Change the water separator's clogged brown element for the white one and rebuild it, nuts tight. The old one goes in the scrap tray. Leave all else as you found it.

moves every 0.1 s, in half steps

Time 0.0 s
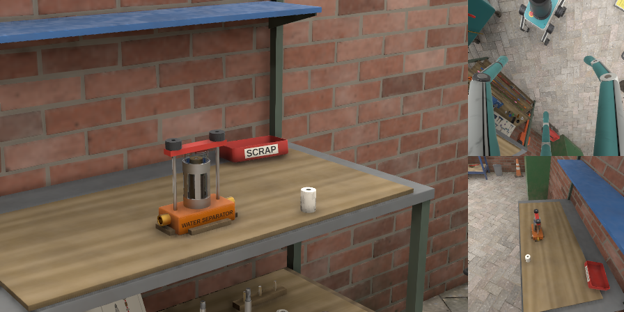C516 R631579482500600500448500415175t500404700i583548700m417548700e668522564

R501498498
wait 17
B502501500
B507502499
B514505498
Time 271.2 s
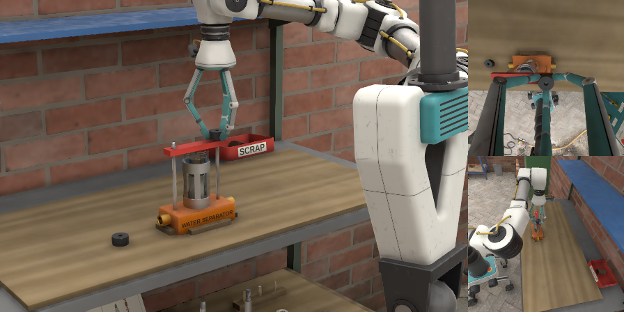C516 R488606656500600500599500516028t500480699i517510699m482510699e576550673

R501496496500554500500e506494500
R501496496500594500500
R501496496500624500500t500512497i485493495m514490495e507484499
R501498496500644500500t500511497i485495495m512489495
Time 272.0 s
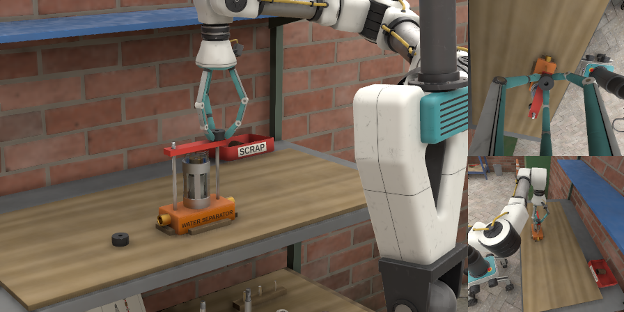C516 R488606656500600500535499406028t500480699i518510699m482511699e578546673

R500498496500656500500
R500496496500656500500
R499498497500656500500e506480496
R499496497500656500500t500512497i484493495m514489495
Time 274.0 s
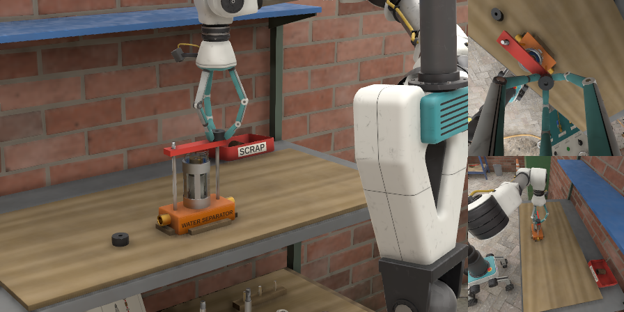C516 R488606656500600500563500578028t500480699i517511699m482510699e579525666

Rt500499500i501500500m499500500
Rt500499500i501501500m499500500
Rt500499500i501501500m499500500
Rt500498500i502502500m498501500
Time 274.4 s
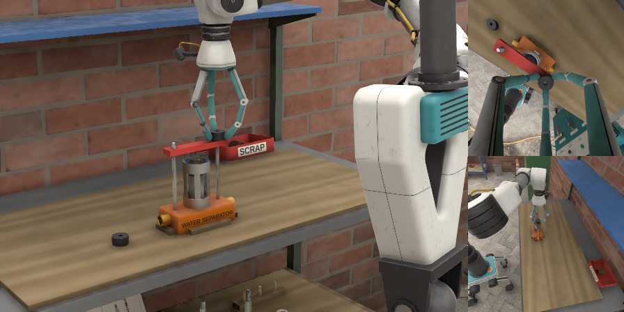C516 R488606656500600500570500571032t500477699i519511699m480511699e579525665

Rt500497500i503502500m497501500
hold
Ri502501500m498501500
Rt500499500m499501500
R500498496500496500500i501500500
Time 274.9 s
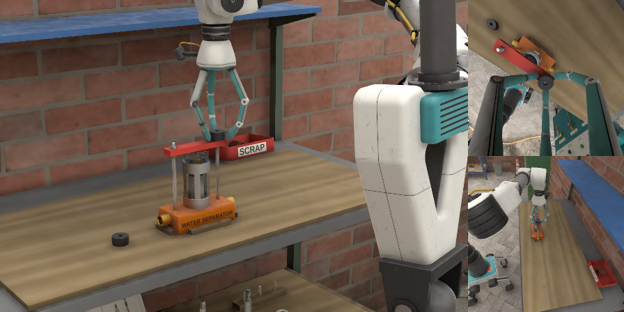C516 R488606656500600500570500571040t500474699i522514700m477512700e579525665

R500498496500476500500t500499500m500501500
R500498496500448500500e498512506
R501498498500408500500
R501498498500376500500e501528513
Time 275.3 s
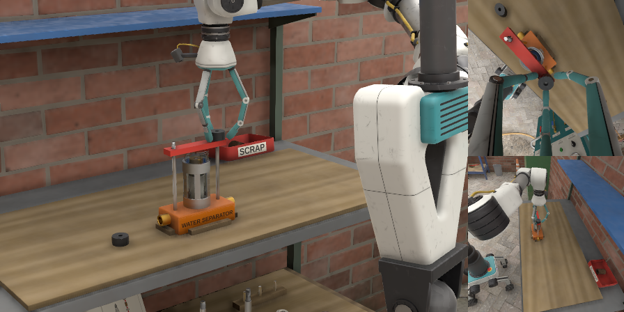C516 R488606656500600500544500590040t500473699i523513700m477513700e579526666

R501498498501356503500
R501498498501348503500e502534516
R500498496502346501500
R501498496500344500500e496528511
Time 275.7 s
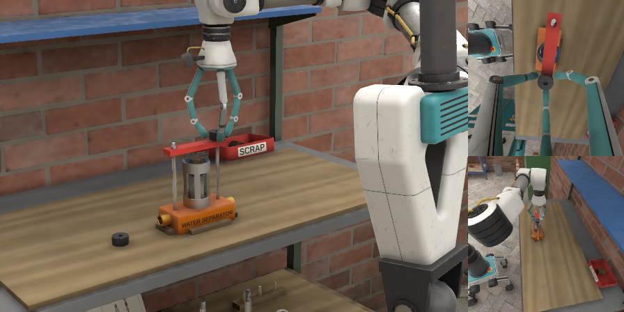C516 R488606656500600500463500593040t500473699i523513700m477513700e580531668

R500498496500344500500
R501498498500344500500
R501496498500346500500e498528510
R501498498502346501500
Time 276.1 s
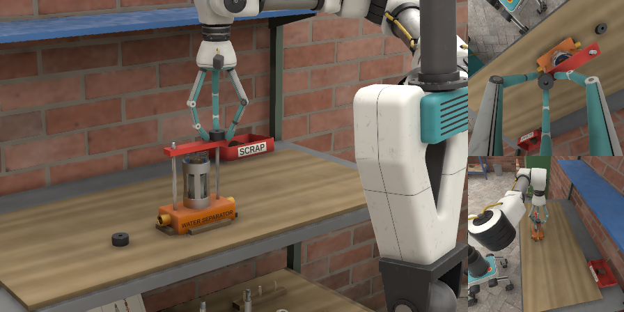C516 R488606656500600500405500532040t500473699i523513700m477513700e579536670

R500496496500344500500
R500498496500344500500e499526508
R500498496500344500500
R500498496502344501500e500522506
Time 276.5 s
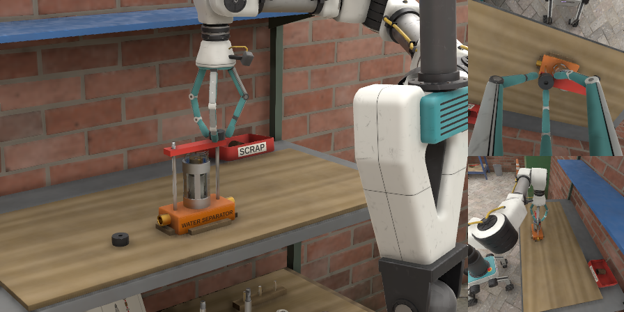C516 R488606656500600499414500448040t500473699i523513700m477513700e579540671

R501498496502344501500
R501498498500344500500e500524506
R501496498500346500500
R501496498500346500500e498522506
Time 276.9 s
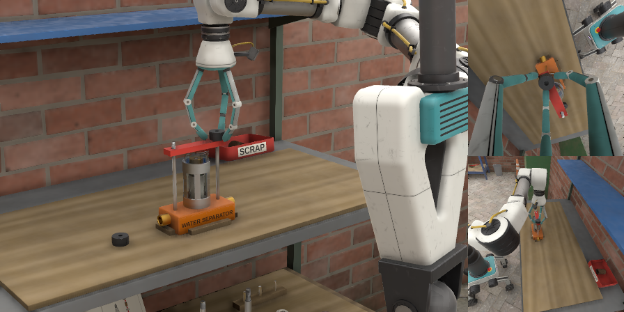C516 R488606656500600500484500401040t500473699i523513700m477513700e578543672

R500498496499346502500
R500498496499344502500e498520506
R501498496502344501500
R501498498502344501500e499518504
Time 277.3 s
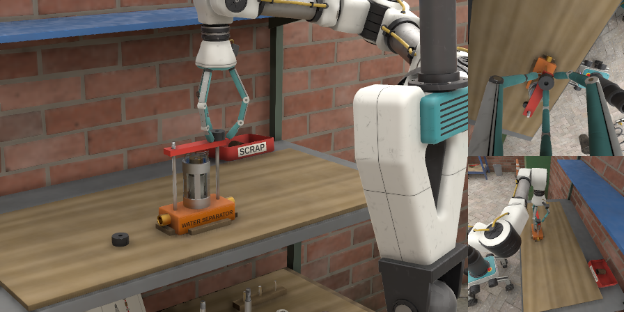C516 R488606656500600500565499424040t500473699i523513700m477513700e577546673

R501498496502344501500
R501498496500348500500
R500498496500368500500e497518503
R499498497500394500500t500502500i498498500m503499500
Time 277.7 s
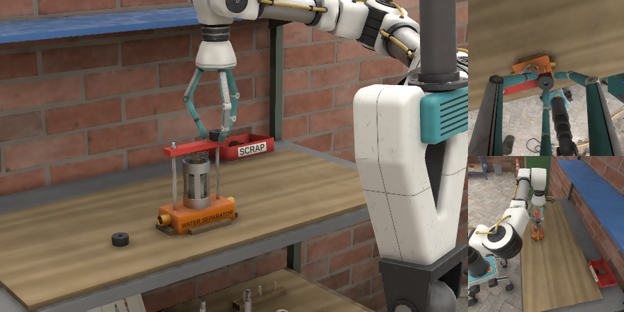C516 R488606656500600500600500494040t500473699i523513700m477513700e577550673

R499496497499432502500t500508500i496497500m505497500
Rt500505500i496498500
R501498498500488500500t500505500i496498500m504497500
Rt500499500i495498500m501500500
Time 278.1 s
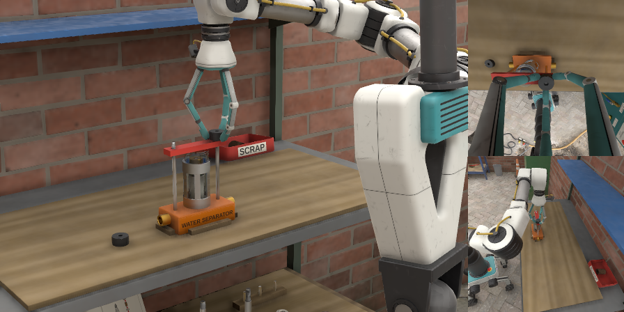C516 R488606656500600499599500516031t500479700i519511700m480511700e577551674

Rt500503499i496498499m505498498
Rt500510497i489494496m513493496
Rt500513496i486491494m516491494
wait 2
R501496496500524500500
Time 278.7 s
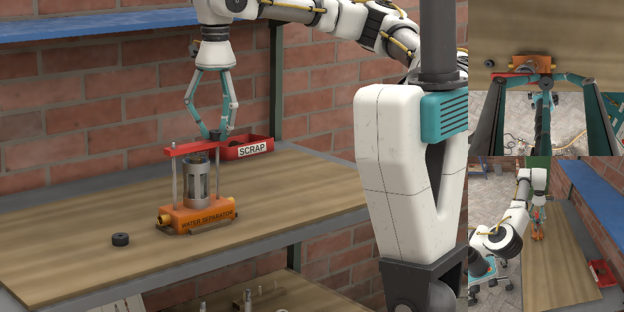C516 R488606656500600500599500516028t500480699i517510699m481510699e576551673

R501496496500554500500e504492500
R501496496500594500500
R501496496500624500500
R501496496500644500500i486494495m513489495e507484499
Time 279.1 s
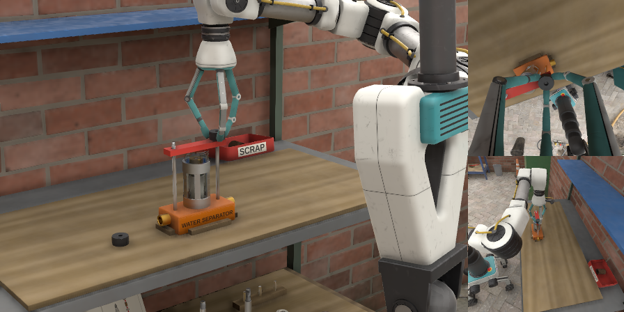C516 R488606656500600499594500466028t500480699i518509699m483511699e577549673

R501498496500652500500
R500496496501656498500
R500498496501656498500e504480495
R499496497501656498500
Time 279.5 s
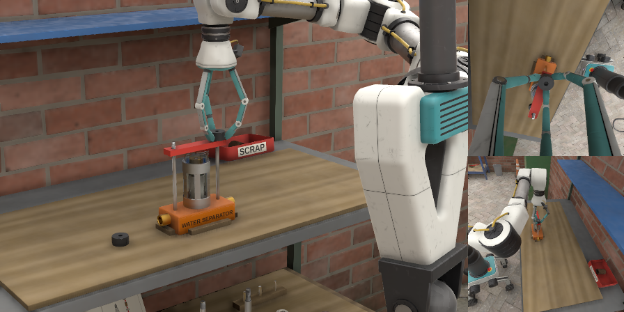C516 R488606656500600500535500406028t500480699i518509699m482511699e578546673

R499496497500656500500
R500496496500656500500i484494495m514488495e506480496
R499498497500656500500t500511497i485494495m513488495
R500496496500656500500t500513496i482493494m514487494
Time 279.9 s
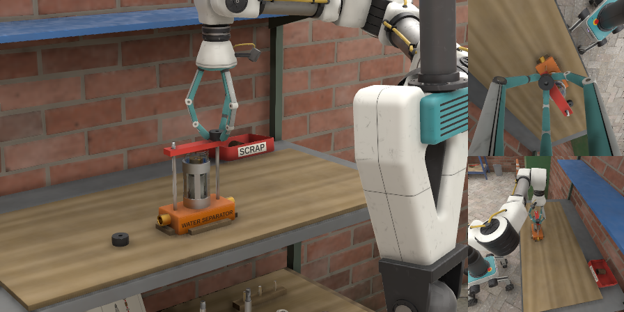C516 R488606656500600500451500413028t500480699i518510699m482511699e578542672

R499498497500656500500t500515495i481492493m517486493e504480495
R499498497500656500500t500516495i479491492m519485492
R499496497500656500500
R499496497500656500500e507478494
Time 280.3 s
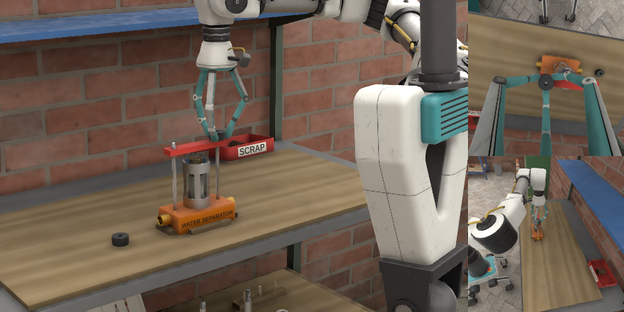C516 R488606656500600500402500481027t500480699i518509699m482510699e579539671

R499496497498656499500
R499496497500654500500e504472491
R499496497500654500500
R499498497500656500500t500513496i482493494m515486494
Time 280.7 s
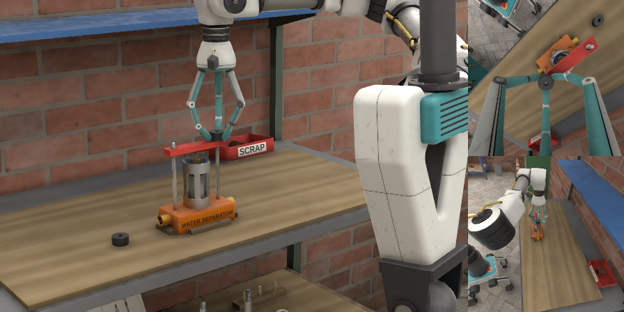C516 R488606656500600500421500562027t500480699i517510699m482510699e579535670

R501496498500656500500t500515496i481492494m518485493e504474491
R501496498500656500500t500511497i486495496m513488495
R501496498500656500500m513489495e503470488
R501498498500656500500
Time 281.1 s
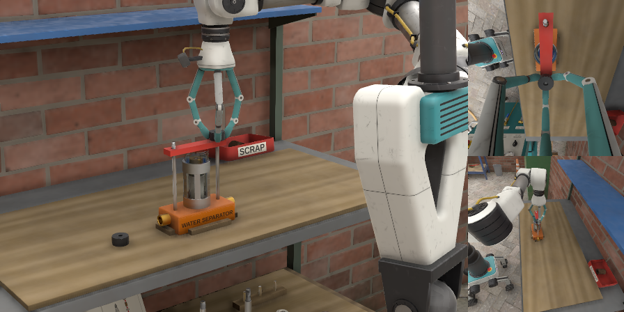C516 R488606656500600500497500600028t500479699i517510699m481510699e579530668

R501498498500652500500e501472487
R501498498500632500500
R501498496500606500500t500509498i490496497m510492497
R501498496500568500500t500503499i497498499m504497499
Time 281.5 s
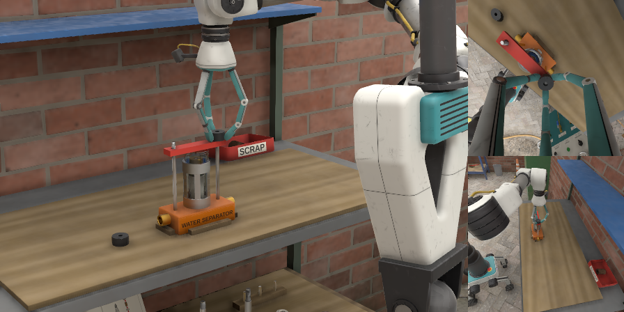C516 R488606656500600500563500578028t500479699i517510699m481510699e579526666

Rt500499500i501500500m499500500
Rt500499500i501501500m499500500
Rt500498500i501501500m498500500
Rt500498500i501502500m498500500
Rt500497500i502502500m497501500
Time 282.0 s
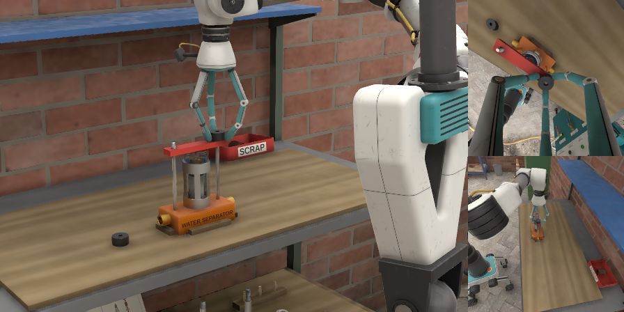C516 R488606656500600500570500571034t500476699i520512699m478511700e579525666

Ri503502500m498502500
Rt500498500i503501500
hold
R501496498500496500500m500501500
R501496498500476500500
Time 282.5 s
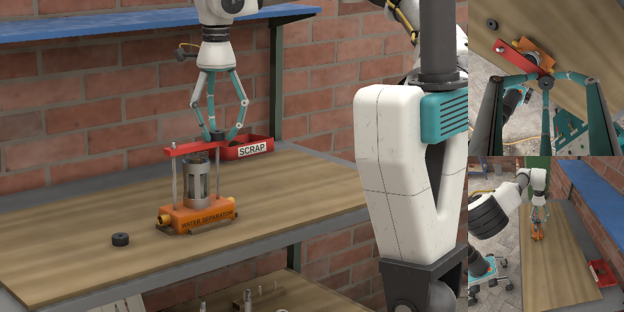C516 R488606656500600500570500572040t500474699i523513699m477513700e579525666

R501496498500448500500e502510505
R500498496500408500500
R500498496502376501500
R500498496502356501500e500532515
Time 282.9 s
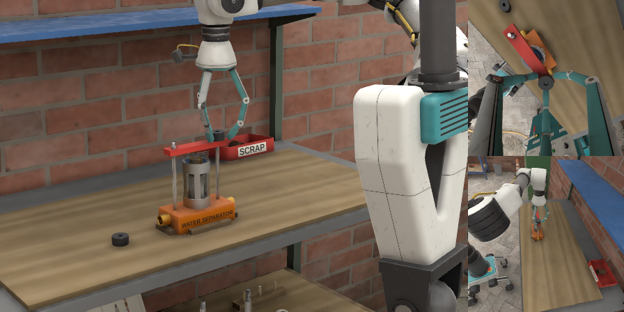C516 R488606656500600500535500594040t500474699i523513699m477513700e579528667

R501498498502346501500
R501496498500344500500e499530513
R501498498500344500500
R499498497500344500500e500528511
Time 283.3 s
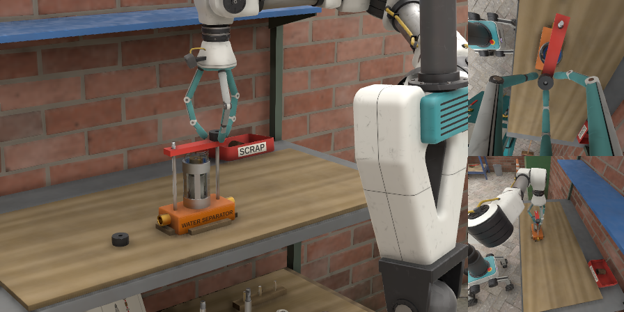C516 R488606656500600500452500588040t500474699i523513699m477513700e579533669

R501498496500344500500
R501498496500344500500
R501498496500344500500e496528509
R499498497500342500500
